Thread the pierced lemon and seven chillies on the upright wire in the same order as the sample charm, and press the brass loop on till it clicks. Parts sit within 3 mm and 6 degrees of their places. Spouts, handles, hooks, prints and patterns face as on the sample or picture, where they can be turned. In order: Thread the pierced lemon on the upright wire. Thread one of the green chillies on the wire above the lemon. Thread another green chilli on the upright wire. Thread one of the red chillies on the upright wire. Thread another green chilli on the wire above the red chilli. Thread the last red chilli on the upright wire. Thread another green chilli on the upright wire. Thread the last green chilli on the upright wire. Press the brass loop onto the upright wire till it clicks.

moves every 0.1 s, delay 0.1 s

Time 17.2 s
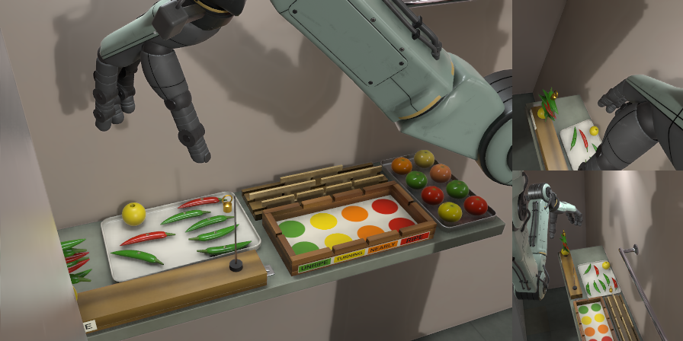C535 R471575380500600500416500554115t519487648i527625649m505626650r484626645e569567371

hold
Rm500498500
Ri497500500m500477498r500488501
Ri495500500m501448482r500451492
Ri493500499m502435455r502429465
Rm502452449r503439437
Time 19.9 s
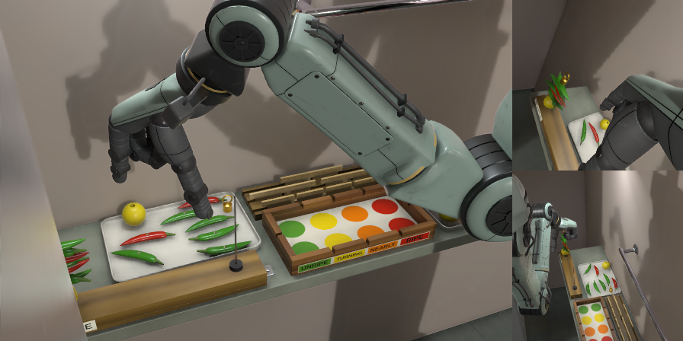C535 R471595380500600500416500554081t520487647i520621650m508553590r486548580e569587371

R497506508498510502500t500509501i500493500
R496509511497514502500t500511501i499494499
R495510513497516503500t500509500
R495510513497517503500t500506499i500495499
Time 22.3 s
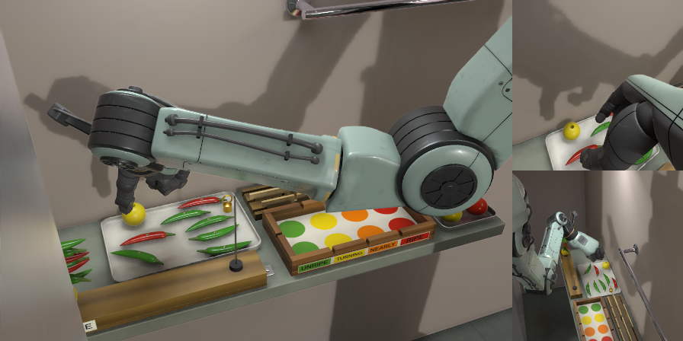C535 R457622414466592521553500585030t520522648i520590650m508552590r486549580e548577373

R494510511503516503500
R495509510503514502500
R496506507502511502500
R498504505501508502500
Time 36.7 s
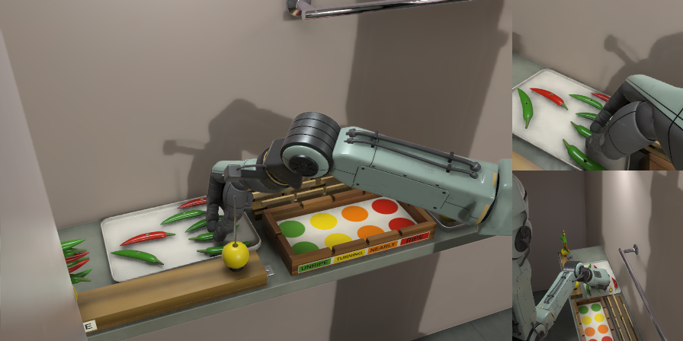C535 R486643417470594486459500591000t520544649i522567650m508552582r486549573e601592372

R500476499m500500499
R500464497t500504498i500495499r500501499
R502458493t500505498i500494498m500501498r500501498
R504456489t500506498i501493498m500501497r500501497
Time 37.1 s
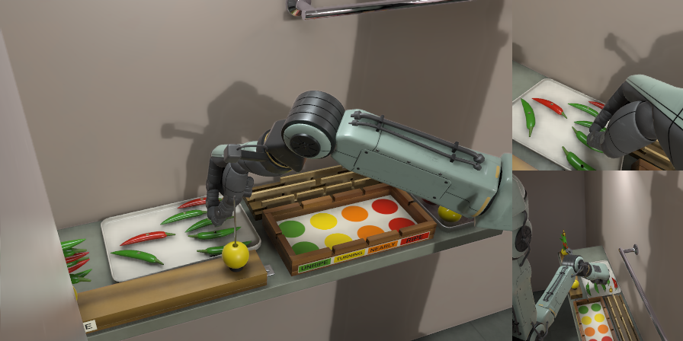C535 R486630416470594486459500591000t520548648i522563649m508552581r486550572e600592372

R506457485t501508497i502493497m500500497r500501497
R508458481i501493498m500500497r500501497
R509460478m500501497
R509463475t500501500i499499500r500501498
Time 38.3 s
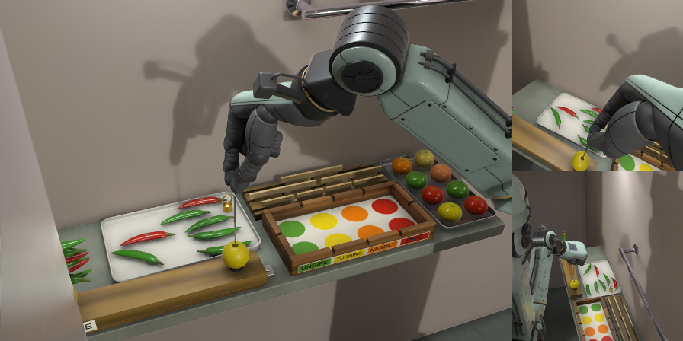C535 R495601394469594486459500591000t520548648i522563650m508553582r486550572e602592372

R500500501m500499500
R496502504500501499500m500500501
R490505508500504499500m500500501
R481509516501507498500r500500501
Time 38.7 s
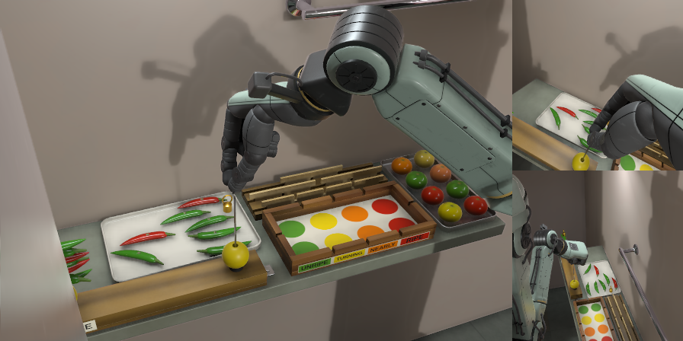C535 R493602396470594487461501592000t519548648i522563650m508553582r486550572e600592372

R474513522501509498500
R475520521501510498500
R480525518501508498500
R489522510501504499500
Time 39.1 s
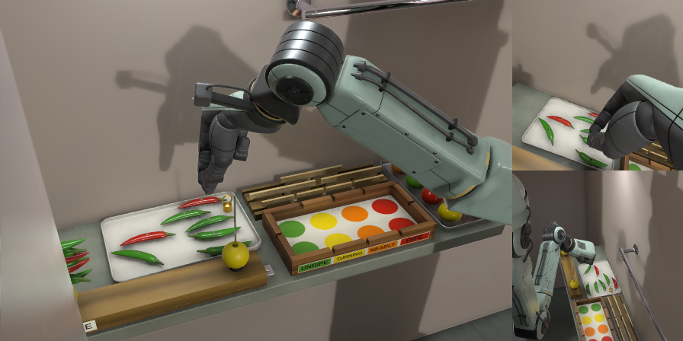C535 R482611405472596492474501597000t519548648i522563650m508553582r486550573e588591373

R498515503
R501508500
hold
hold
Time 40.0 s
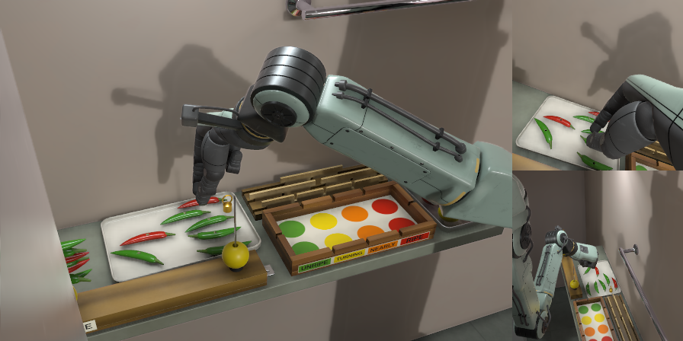C535 R482615406472596493475500597010t519537651i520581654m508553583r486550574e589591373

Rt500451497i499542495m500500506r500499506
Rt500465495i500528495m500500503
Rt500483496i500519495m500500502
hold
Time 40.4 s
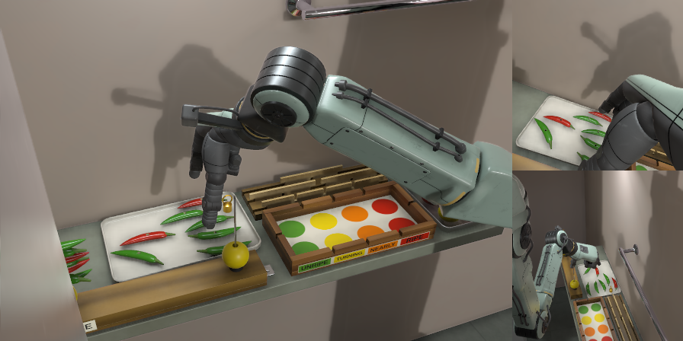C535 R482615406472596493475500597077t519489648i520618650m508553589r486549579e589591373

Ri500507498
Rt500499500
hold
hold
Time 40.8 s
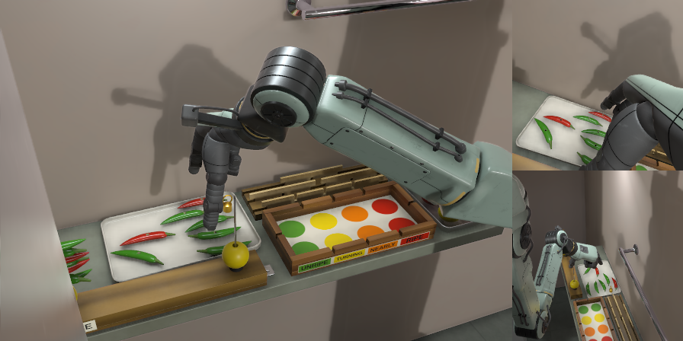C535 R482615406472596493475500597083t519487647i520625648m508553590r486549579e589591373

Rt500507502i500498501
R500501500t500511501i500494501
R500501501t500513501i500491501
R501501501t500512500i500490501
Rt500510500i500490500
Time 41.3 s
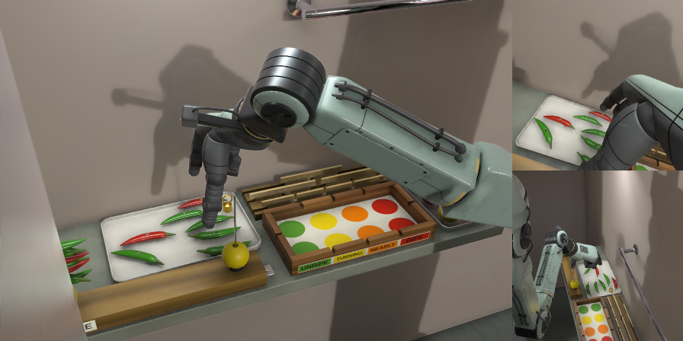C535 R482615406472596493475500597067t519499649i520617650m508553590r486549579e590591373

R501501501t500510500i500490500
Rt501510496i500490500
Rt501511489i500490495
R500501501t501510484i500489489
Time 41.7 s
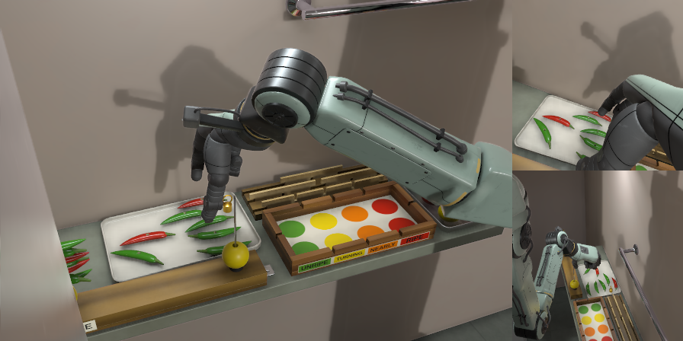C535 R482616407472596493475500597047t520512647i520604650m508553590r486549579e590592373

R501501501t501507486i501490484
R501501501t501506489i502491485
Rt501507495i502491491
R500501501t501510497i502490496
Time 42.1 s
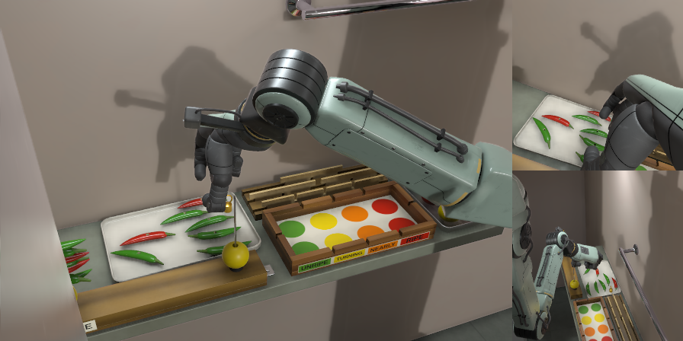C535 R482616407472596493475500597029t522523630i522590632m508553590r486549579e590592373

R501501501t500510499i501490499
Ri501490500
R500500501t500503500i500495500
R500501501t501504500i501496500
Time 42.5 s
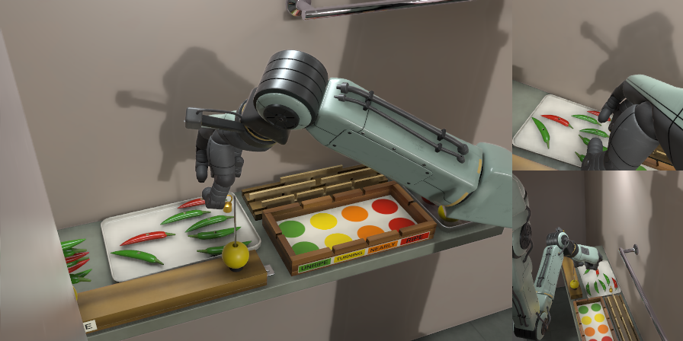C535 R482616407472596493475500597013t522533628i523578630m508553590r486549579e591592373

R501501501t500497500i500499500
Rt501499499i501496499m500500498r500500499
R500500501t500499500i500499500m499500500r500500501
R500501501t500504500
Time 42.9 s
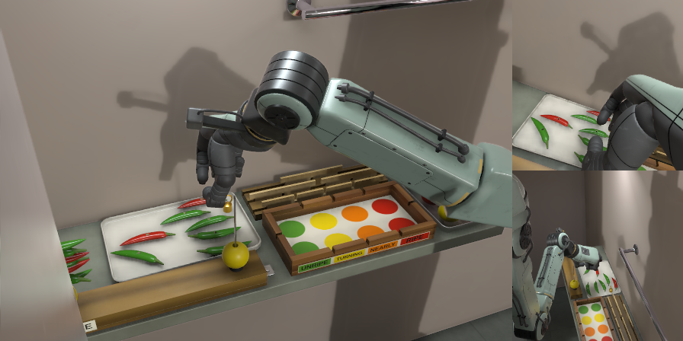C535 R483617408472596493475500597012t522533628i524574630m508553589r486549579e591592373

R501501501m500500501r500500501
hold
R500501501i500498499m500500499r500500499
R500501501i500500501m500500501
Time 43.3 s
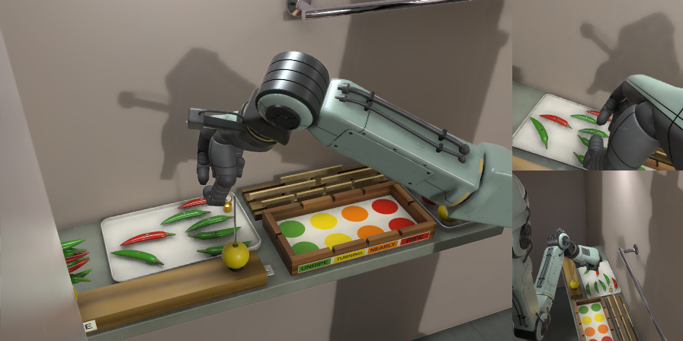C535 R483617408472596493475500597008t522536628i524575630m508552589r486549580e591592373

R501501501i500499500m500500501
Rt500502499i500498499m500500499r500500499
Rt500499500i500500499m500501500r500500501
Rt500501500i500501500m500501500r500500501
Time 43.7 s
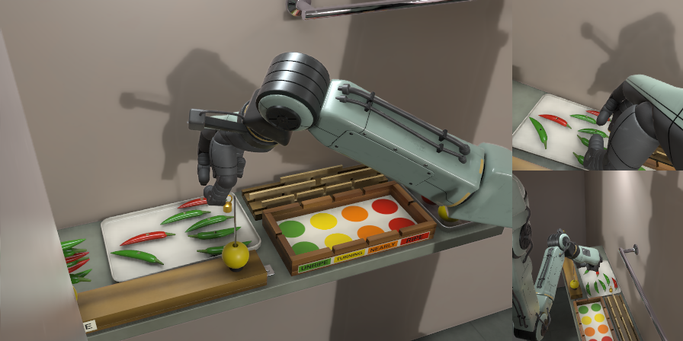C535 R483617408472596493475500597007t522537628i524574630m508553589r486549580e591592373

Rt500501501m500500501
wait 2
R503505504
R506511508
R510520514
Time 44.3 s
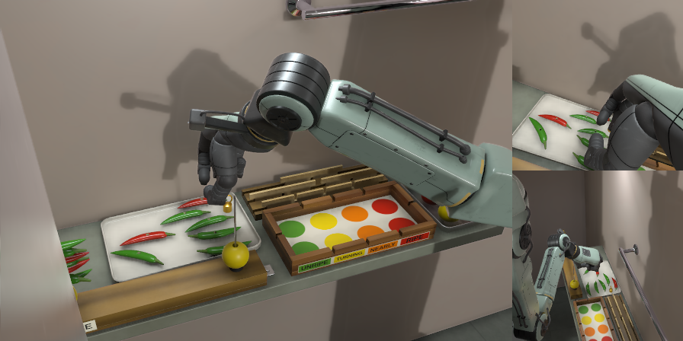C535 R484619410472596493475500597006t522538629i524575630m508553590r486549580e593592373

R512528518
R512532516
R510532513
R506525509
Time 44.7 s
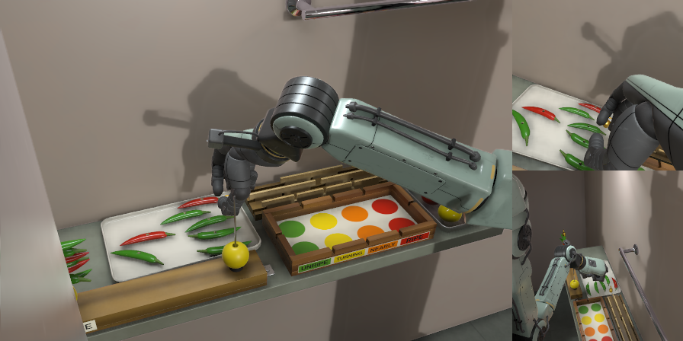C535 R489632416472596492475501597006t522538629i524575630m508553590r486549580e599592373

R504516505
R502507502
hold
R500500500
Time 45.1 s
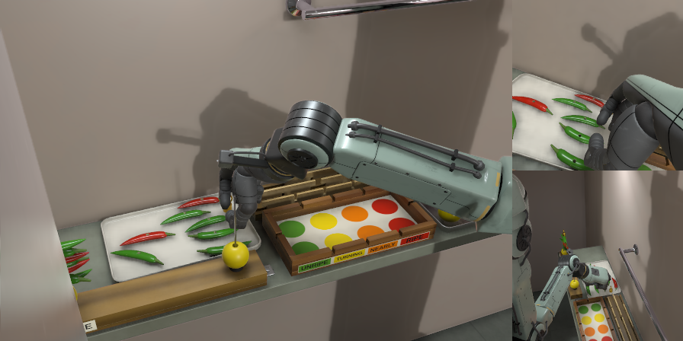C535 R490638419472596492475500597006t522538629i524575630m508553590r486549580e601592372

hold
R499501500
R497505499
R494510498
R490516497
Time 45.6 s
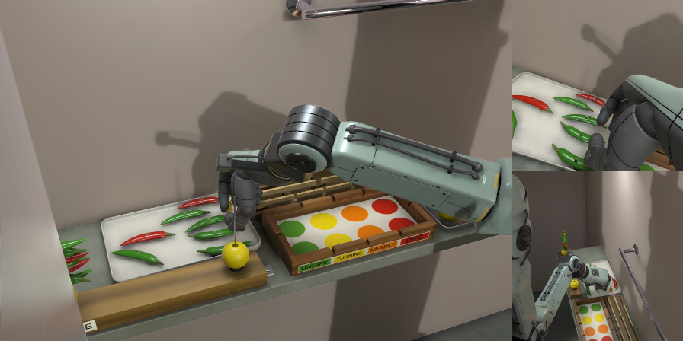C535 R489640418472596493475500597006t522538629i524575630m508553590r486549580e600592372

R487520497500501501500
R490517498
R495511499500500500500
hold
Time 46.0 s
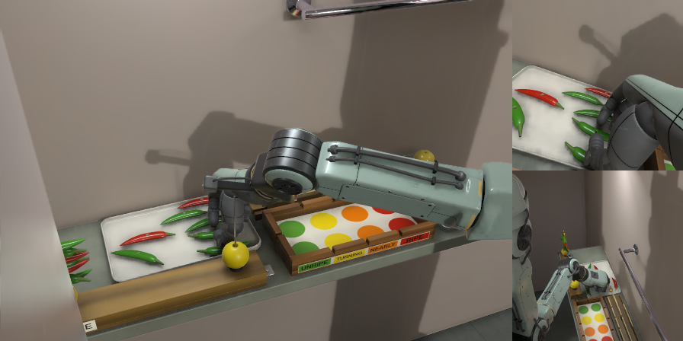C535 R485647417472596493476500597006t522538629i524575630m508553590r486549580e596592373

R500501500
Rt500502500i500499501
Rt500505500i500496501
hold
Rt500504500i501495500
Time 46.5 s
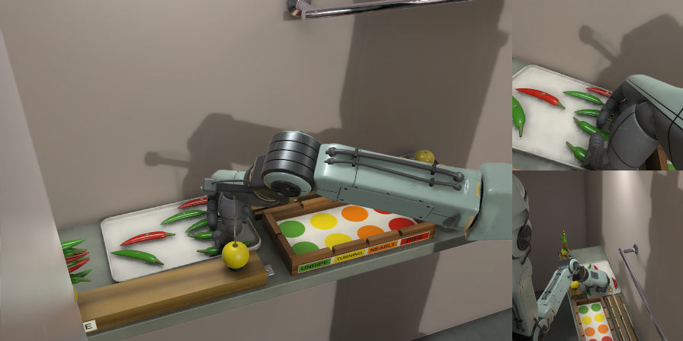C535 R485647417471596493476500597002t522541629i524573631m508553590r486549580e596592373

Rt500503500i501494500
Rt500498499i500499499
Rt500501498i500497498m500500499r500500498
Rt500503497i500496496m500499496r500500496
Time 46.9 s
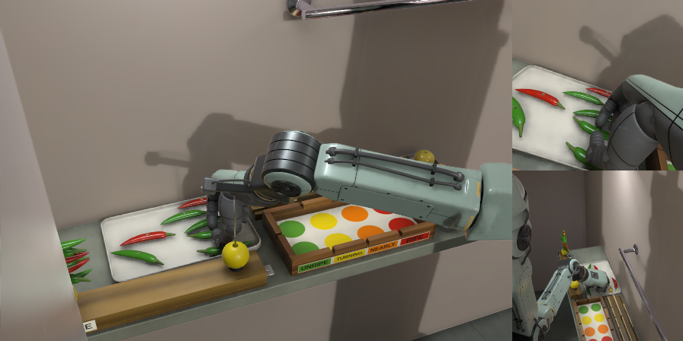C535 R485647417471596493476500597000t522542629i524570631m508553590r486549580e596592373

Rt501505498i501495498
Rm500500496r500500496
Rt501505498m500500496r500500497
Rt500503499i500497499m500500496r500500497
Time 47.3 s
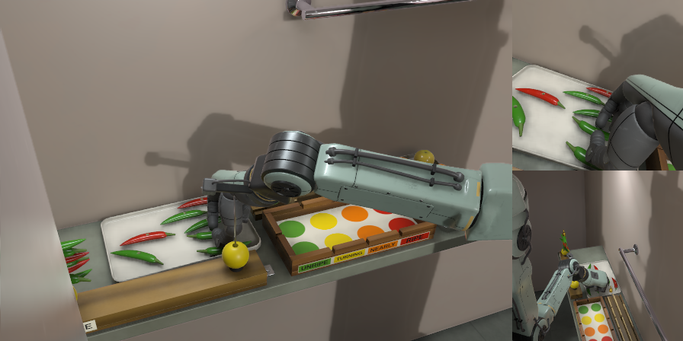C535 R485647417471596493475500597000t523543628i525569630m508552585r486549575e596592373

Ri500498499m500500496r500501497
R500500500
R500495501m500501498
R499486503
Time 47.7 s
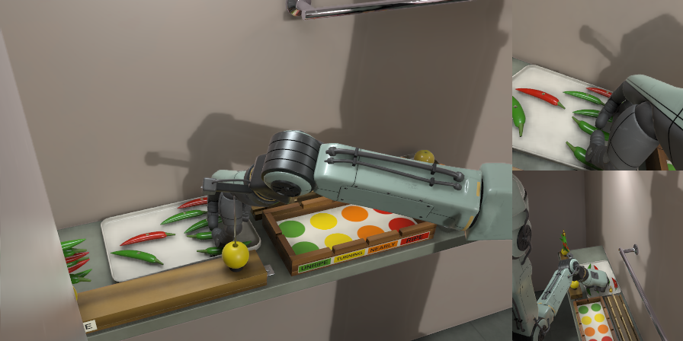C535 R485647417472596493475500597000t523544628i525568630m508552581r486550572e596592373

R498472505500499500500t500502500i500497500m500501500
R498460504500498500500i500497499r500501499
R500454499500498500500t500500502i500499502m500500510r500499508
R503453492500497500500t499503501i500497501
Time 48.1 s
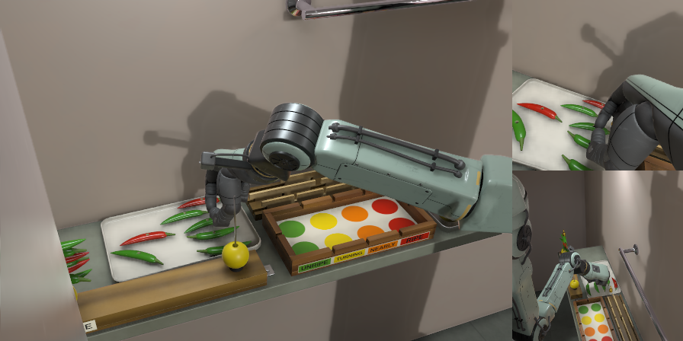C535 R484633419471596492474500597000t523546627i525565629m508553580r486550571e595592374

R506454485500496500500
R506465486500497499500t500504500m500500502
R502485493500498499500t500501499i500498499
Rt501501499i501497499m500500497r500500497
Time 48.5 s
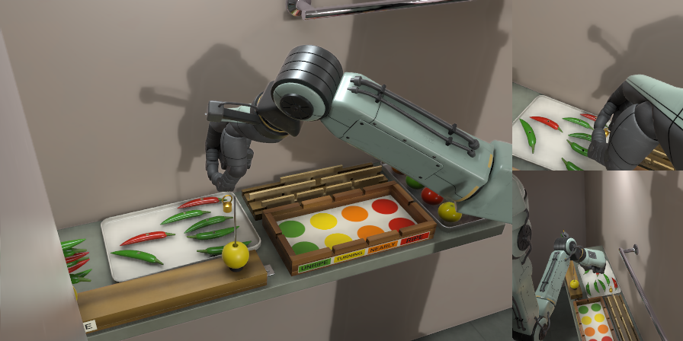C535 R486616414472596492470499595000t522548629i525564631m508553589r486549580e594592374

Rt501501499m500499496
Rr500500496
Rt500502499i500498499m500500497r500500497
R501505500t500500499i500501499m500500499r500500499
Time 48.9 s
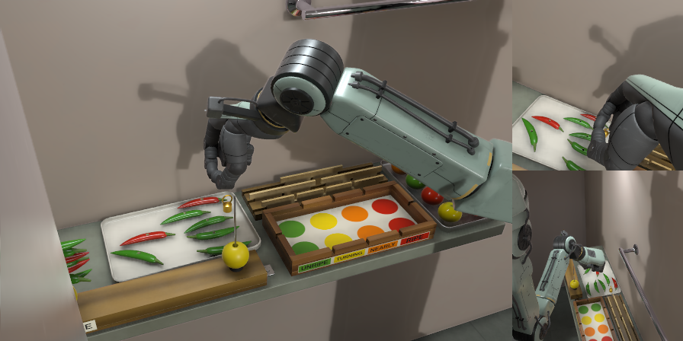C535 R486616413472596491469500595000t523548628i526563631m508552586r486549576e594592374

R501511501500501499500t500495500i499506500m500500502r500500502
R502521504t500491501i499510500m500500503r500500504
R504531507500501499500i498510500r500500504
R507535509m500500503
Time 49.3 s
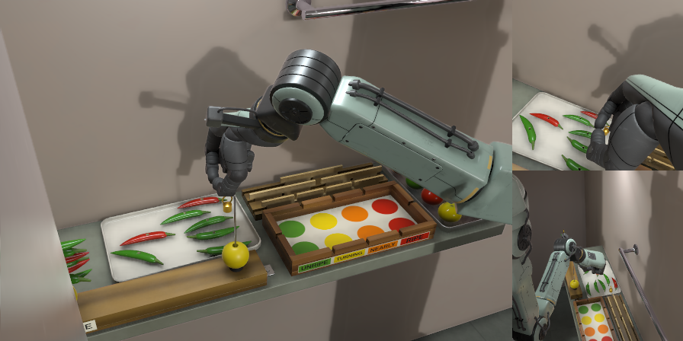C535 R487623415473596491470500595000t522542629i525570631m508552587r486549578e597592373

R507534509501501500500t500498500m500500502
R506527507
R504518505
R502509503
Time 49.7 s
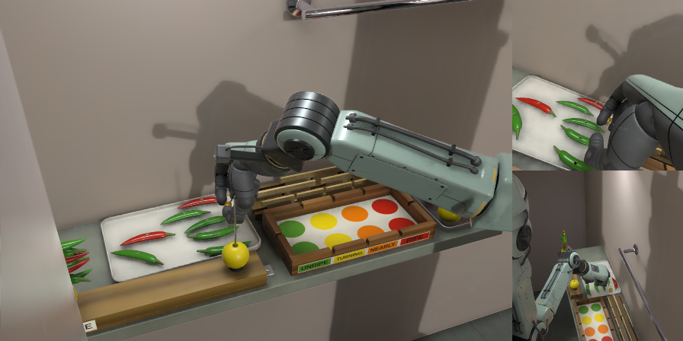C535 R490637418474596492471500596006t522538629i524575630m508552589r486549580e600592372

hold
hold
hold
hold
R496505499
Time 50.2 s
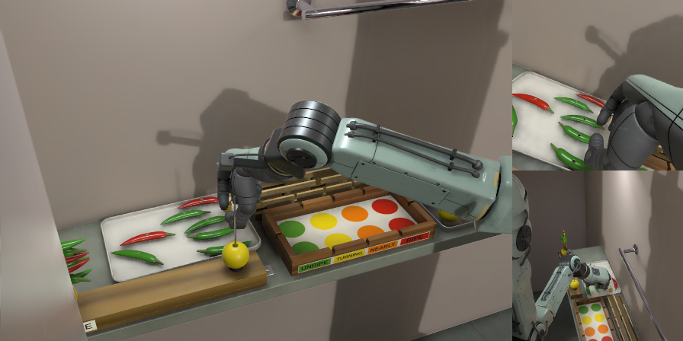C535 R490638419474596492471500596006t522538629i524575630m508552589r486549580e600592372

R493512498499500500500
R490517497
R488520496
R491517497
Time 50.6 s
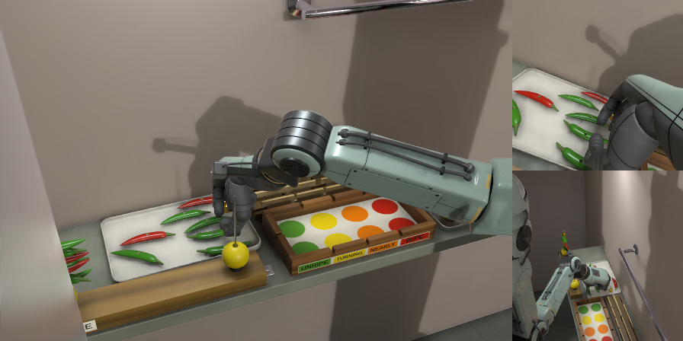C535 R486644418474596492471501596006t522538629i524575630m508552589r486549580e597592373

R495510499
R498505500
hold
hold
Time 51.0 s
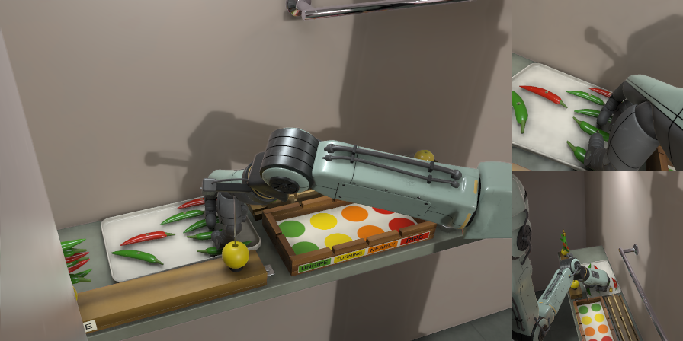C535 R484647417473596492471500596006t522538629i524574630m508552589r486549580e595592373

Rt500503500i500499501
Rt500506500i500496501
hold
Rt500504500i501496501
R501503499t500498500i500499500
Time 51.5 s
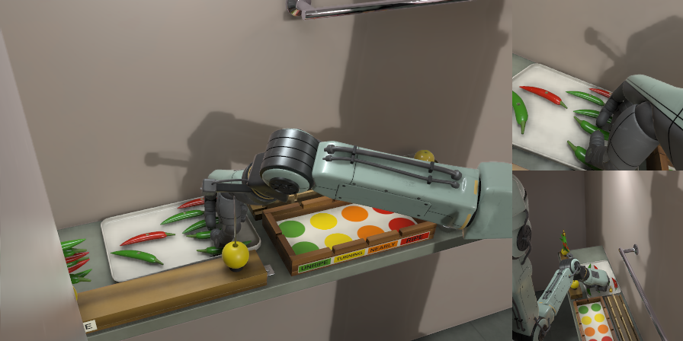C535 R484647417473596492471500596000t522543629i524572631m508552589r486549580e596592373

Rt500501498i500498498m500500499r500500499
Rt500503497i500496497m500500497r500500496
Rt501506497i501494497m500500496
Rm500500496r500500496
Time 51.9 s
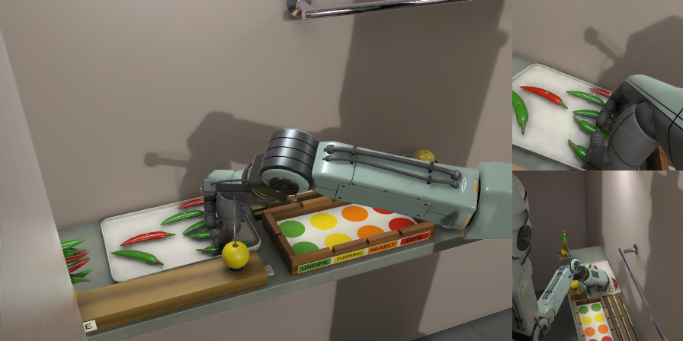C535 R484647417473596492471500596000t522543628i524571630m508552587r486549577e595592373

Rm500500496r500500497
Ri501495499m500500496r500500497
Rm500500496r500501497
Rm500500496r500501497
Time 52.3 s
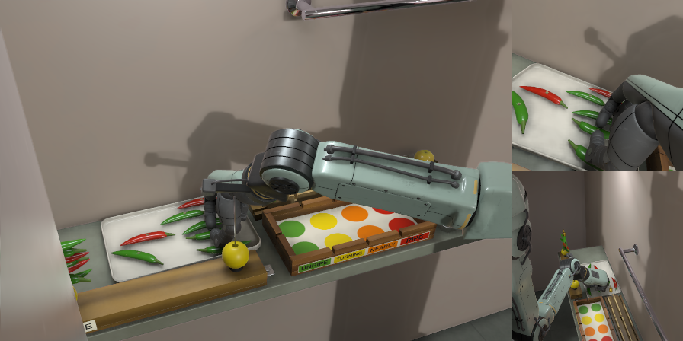C535 R484647417473596492471500596000t522543629i525570629m508552582r486549573e595592373

hold
R500500499m500500496r500501497
R500496499
R499493500
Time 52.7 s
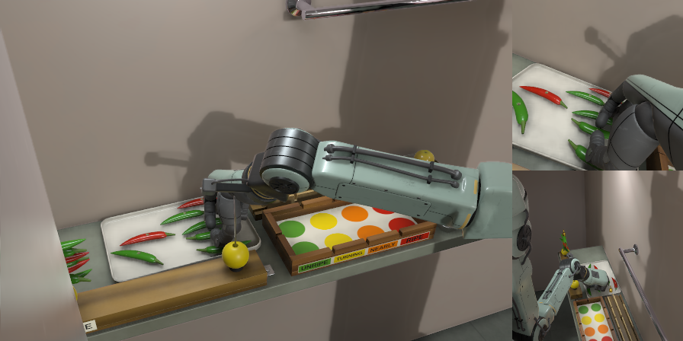C535 R484647417474596492471500596000t522543629i525569630m508552578r486550570e595592373

R499492501t500504498i500497499m500502499r500501498
R500495500t500503499i500498500m500502500r500501500
Ri500498499m500501502r500500501
R500500500i500498499m500499503r500499503
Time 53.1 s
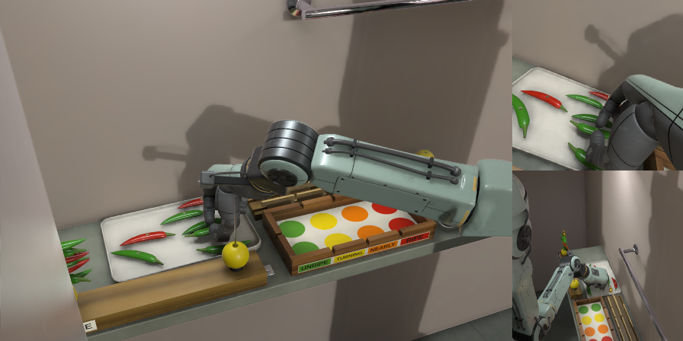C535 R484644417474596492471501596000t522545628i525568630m508554576r486551568e595592374

Rt500502499i500498499r500499502
R500500500500499500500t500496501i500503501m500498510r500497509
R500500500498496500500t500493501i499507501m500500505
R499500501497494499500m500500504r500499508
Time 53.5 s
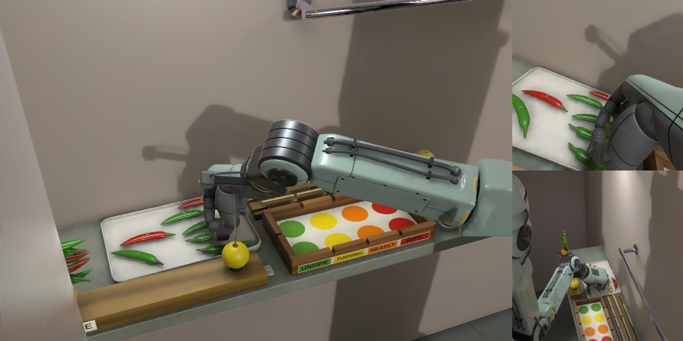C535 R484645417474596491470501595000t523545628i525568630m508551583r486549574e595592374

R499500501496492498500m500500503
R499501500496492498500m500500505
R499500500497494499500
R500500500498496500500
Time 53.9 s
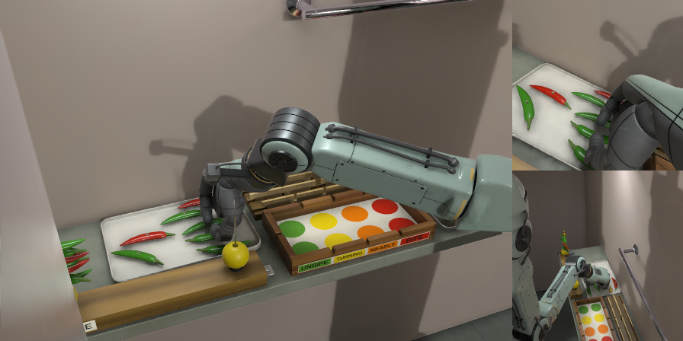C535 R483645417478596483459507591005t523539628i524574631m508552588r486549580e594592374

R500502500499498500500
R500505499
R500505499
R500504500
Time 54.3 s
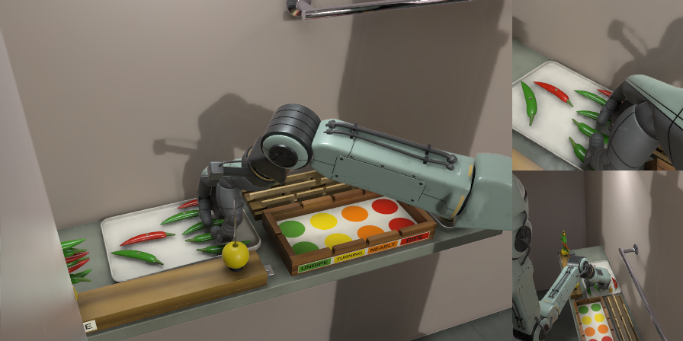C535 R483646417479596481457508590005t523539628i524574631m508552589r486549580e594592374

R500503500
R501503500t500498500i500502500
R500503501i500503501
Ri499503501
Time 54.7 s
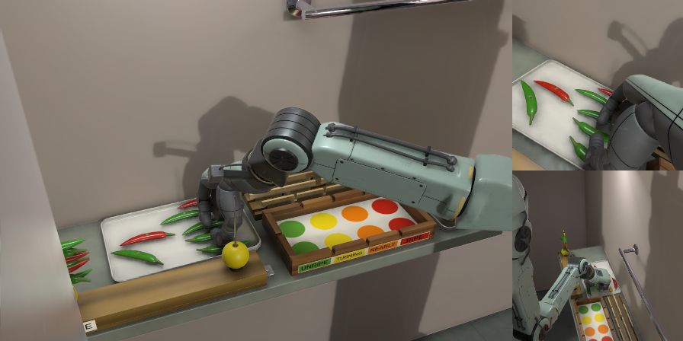C535 R483647417478596481457508590006t523538628i524574630m508552589r486549580e594592375

R499502502t500497500i499506501
Rt500498500i499505501
R500503502t500496500i499508501
R500503502t500498500i499506502
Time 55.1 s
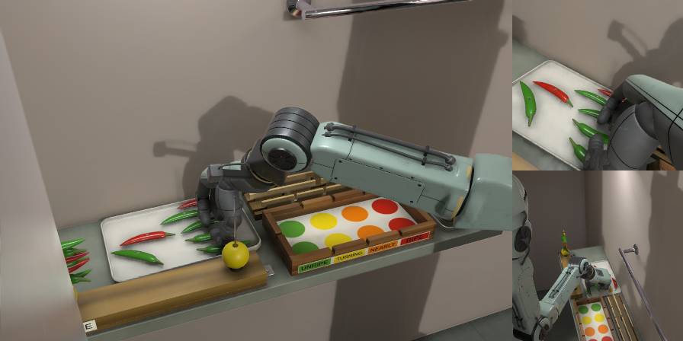C535 R483647417478596481457508590010t522535628i524577629m508552589r486549580e594592375

R499502502t500496500i498509502
R499502502i498508502
R500503502i498507502
hold
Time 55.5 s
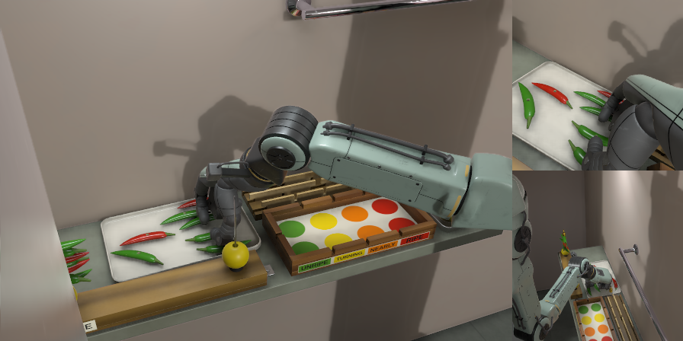C535 R482646418478596481457508590017t522532628i523583630m508552589r486549580e593592375

R501500500i499503502
R501498500t500501500i500501501
R501497499t500504500i501495499
R501496497i501490499
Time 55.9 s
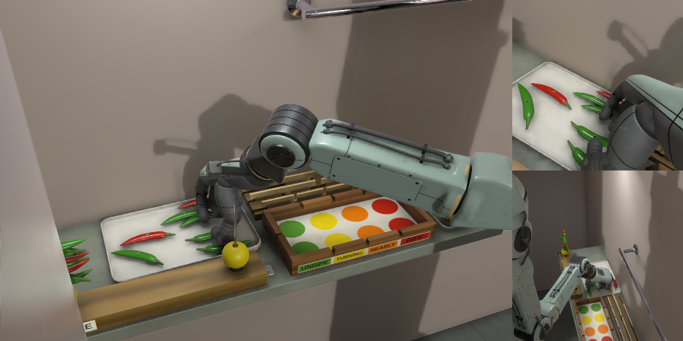C535 R483646418478596481457508590018t522532628i522586632m508552589r486549580e593592375

R502497496i501492499
R502499497i501495500
R501500498i501496500
Ri500497500
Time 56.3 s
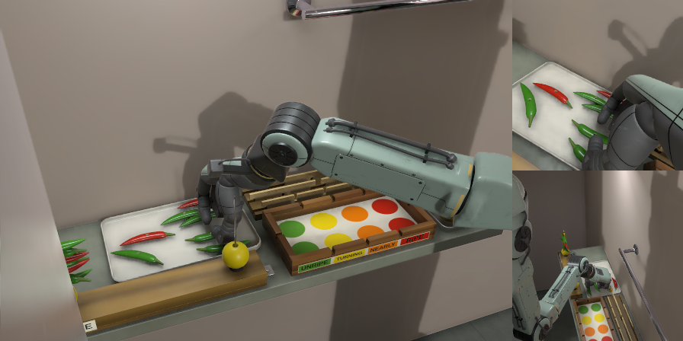C535 R483645417478596481457508590010t522535628i524577630m508552589r486549580e594592375

Rt500502500
Rt500499500
Rt500502499i500497499m500500499r500500499
Rt500500501i500499500m499500500r501500500
Rt500500501r501500500
R500503500499500499500t500502499i500498499m500500499r500500499
